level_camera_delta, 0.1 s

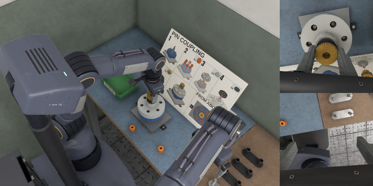R 208 857 373, 0 100 0, 57 0 -82, 110. L 48 980 709, 0 100 0, -42 0 91, 39. Base. Camera 1133, 0 80 59, 100 0 0

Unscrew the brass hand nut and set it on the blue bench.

R500500500500500500500 L500501500500500500515 B500500500
